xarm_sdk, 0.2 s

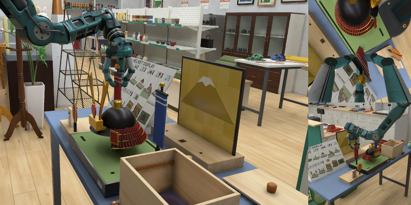R 537 -55 990, -7 -16 -98, -29 95 -13, 28, tips 0 -22 153, 19 11 152, -19 11 153. Base. Camera -60 -944 1208, 63 73 -26, 77 -64 5
arm.set_servo_cartesian([536.7, -55.3, 989.9, -172.4, -6.6, -163.7])
arm.set_gripper_position(160)
arm.move_thumb(0.0, -22.0, 152.6)
arm.move_index(19.3, 11.1, 152.4)
arm.move_middle(-19.5, 11.2, 152.6)
base.move(0.0, 0.0, 0.0)

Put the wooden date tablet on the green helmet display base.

arm.set_servo_cartesian([536.9, -55.3, 1018.9, -172.4, -6.5, -163.7])
arm.set_gripper_position(246)
arm.move_thumb(0.0, -30.0, 152.6)
arm.move_index(26.2, 15.1, 152.4)
arm.move_middle(-26.5, 15.2, 152.6)
